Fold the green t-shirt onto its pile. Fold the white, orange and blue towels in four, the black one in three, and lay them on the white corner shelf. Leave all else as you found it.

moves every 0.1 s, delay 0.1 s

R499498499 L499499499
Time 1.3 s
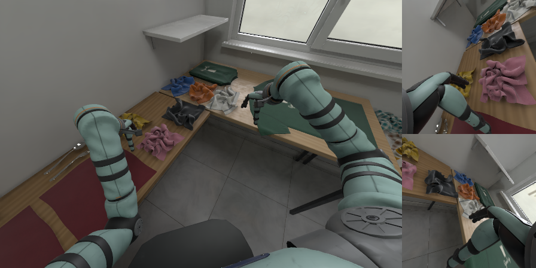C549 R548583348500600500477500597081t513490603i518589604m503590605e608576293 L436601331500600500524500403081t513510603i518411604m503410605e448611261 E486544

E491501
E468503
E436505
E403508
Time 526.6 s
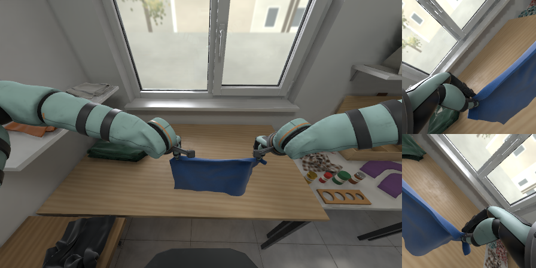C541 R550594328500600500503500600000t509532605i517545605m504545606e602508271 L478594329500600500496500400000t515469605i518456606m504458604e406524301 E500540

hold
hold
hold
hold
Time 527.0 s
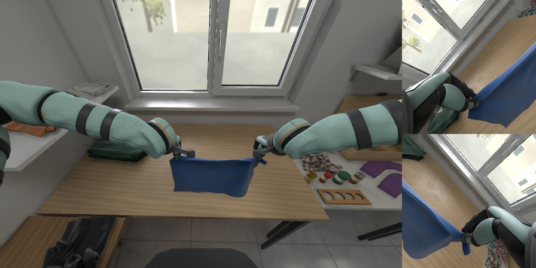C541 R550594328500600500503500600000t509532605i517545605m504545606e602508271 L478594329500600500496500400000t515469605i518456606m504458604e406524301 E500540

hold
hold
hold
hold
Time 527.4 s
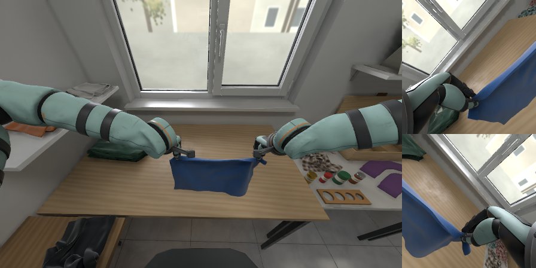C541 R550594328500600500503500600000t509532605i517545605m504545606e602508271 L478594329500600500496500400000t515469605i518456606m504458604e406524301 E500540

hold
hold
hold
hold
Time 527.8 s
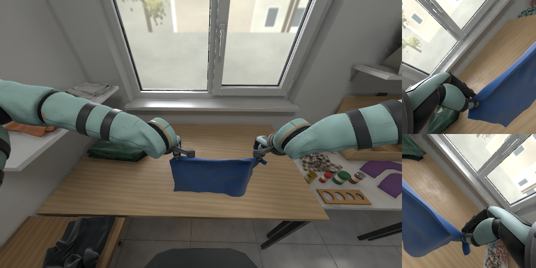C541 R550594328500600500503500600000t509532605i517545605m504545606e602508271 L478594329500600500496500400000t515469605i518456606m504458604e407524301 E500540

hold
hold
hold
hold
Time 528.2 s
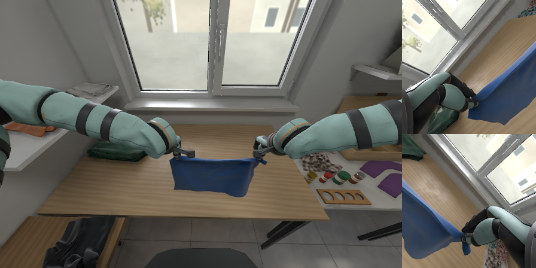C541 R550594328500600500503500600000t509532605i517545605m504545606e602508271 L478594329500600500496500400000t515469605i518456606m504458604e406524301 E500540

hold
hold
hold
hold
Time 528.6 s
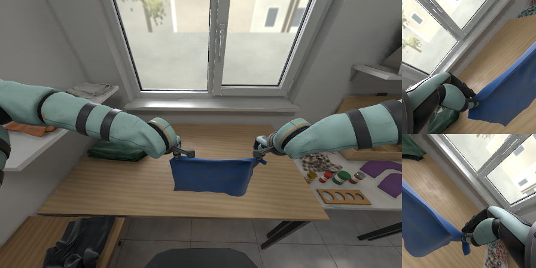C541 R550594328500600500503500600000t509532605i517545605m504545606e602508271 L478594329500600500496500400000t515469605i518456606m504458604e406524301 E500540

hold
hold
hold
hold
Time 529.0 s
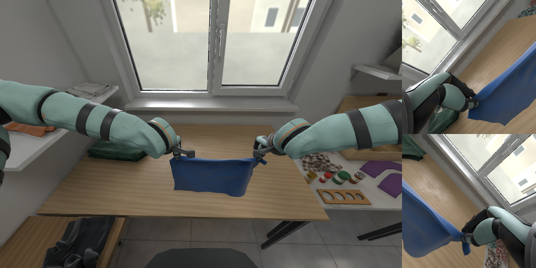C541 R550594328500600500503500600000t509532605i517545605m504545606e602508271 L478594329500600500496500400000t515469605i518456606m504458604e406524301 E500540

hold
hold
hold
R506499496500501500500 L506499497
R514499493 L514499496
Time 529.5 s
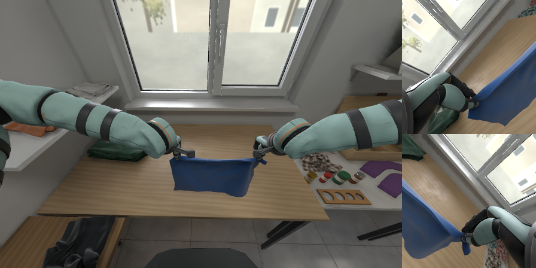C541 R550594328500600500503500600000t509532605i517545605m504545606e602508271 L478594329500600500496500400000t515469605i518456606m504458604e406524301 E500540

R523500489500502500500 L523500494500501500500
R530501487500502500500 L529500492500502500500
R532501486500502500500 L531500491501502500500
R531501485500502500500 L531500491501502499500
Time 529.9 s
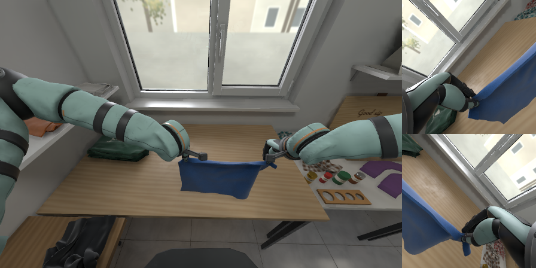C541 R560594324500600500506500600000t509532605i517545605m504546606e610510264 L487594327499600500495500400000t515469605i518456606m504458604e416524305 E500540

R530500486500503499500 L530500491500502499500
R530500487500503499500 L529500492500502500500
R529500486500502500500 L528501492500502500500
R529500486500502500500 L529501492500502499500
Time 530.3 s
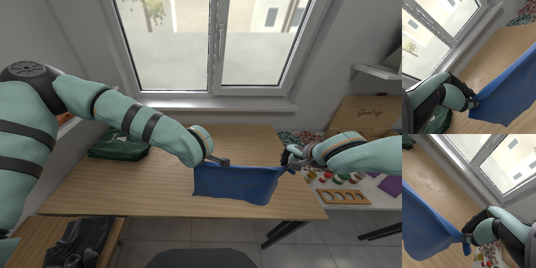C541 R573595318500600501509499600000t509532605i517545605m504546606e621518250 L501595324499600500492500400000t515469605i518456606m504458604e430523308 E500540

R530500486500502499500 L530500491500502499500
R529501486500502499500e514531466 L528500491500502500500
R523500489499502499500e509523473 L522500493500502500500
R516499492499502499500e505516481 L515499495
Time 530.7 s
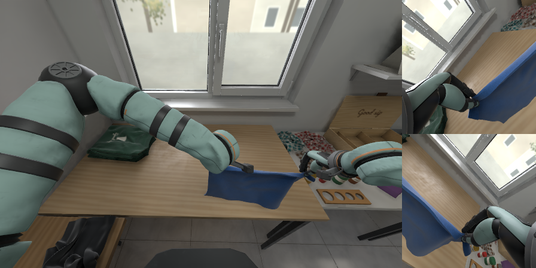C541 R587596312499600501512499599000t508532605i517545605m504546606e630533233 L514596321499600500489500401000t515469605i518456606m504458604e443524309 E500540

R506499496e503509490 L506499498
R500498499e501502497
Re500499500
hold
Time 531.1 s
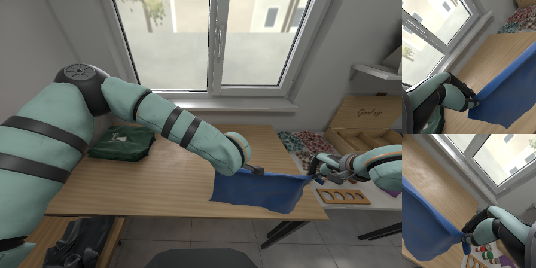C541 R591596311500600500514500599000t508532605i517545605m504546606e631537229 L519596320499600500489500401000t515469605i518456606m504458604e447524309 E500540

hold
hold
hold
R499498498
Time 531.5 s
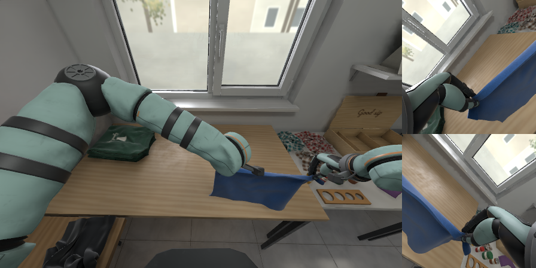C541 R591596311500600500514500599000t508532605i517545605m504546606e632537229 L519596320500600500488500401000t515469605i518456606m504458604e448524309 E500540

L498498498
hold
L498498499
hold
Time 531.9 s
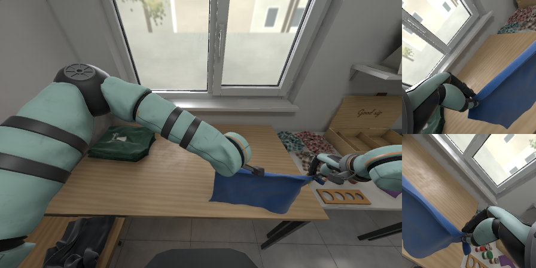C541 R591596310500600500514500599000t508532605i517545605m504546606e632537229 L519596319500600500488500401000t515469605i518456606m504458604e447524309 E500540

hold
hold
R499498498501500500500e502511497
Re504524496
